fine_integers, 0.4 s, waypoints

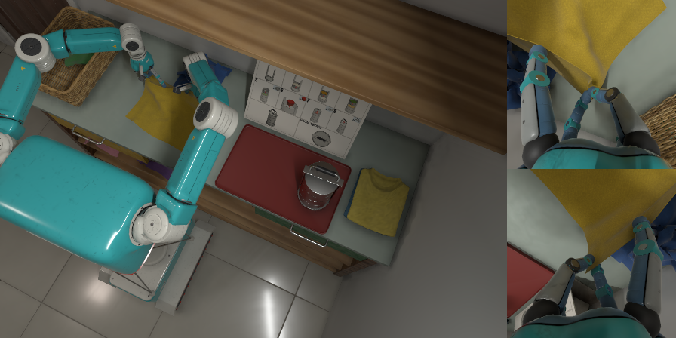R 547 -119 101, 1 0 -100, 100 -1 1, 0, tips 0 -3 124, 75 0 122, 0 4 127, -76 0 122. L 555 129 92, 0 0 -100, -98 19 0, 0, tips 0 2 122, 79 0 121, 0 -6 123, -75 0 122. Base. Camera -44 -583 1330, 31 14 -94, 40 -92 0
54721,-11902,10128,22248,22048,86,0,0,-297,12405,7514,0,12222,0,412,12706,-7573,0,12155,55539,12915,9243,19964,-24209,-16,0,0,182,12163,7887,0,12084,0,-611,12321,-7513,0,12224,0,0,0

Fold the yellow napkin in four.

51904,-11354,11517,22358,22067,42,0,0,2590,9995,7506,0,12228,0,-4142,8593,-7502,0,12202,53986,13236,10466,18562,-25297,-40,9,0,-2221,10117,7955,0,12043,0,3032,8879,-7574,0,12177,4,-5,7
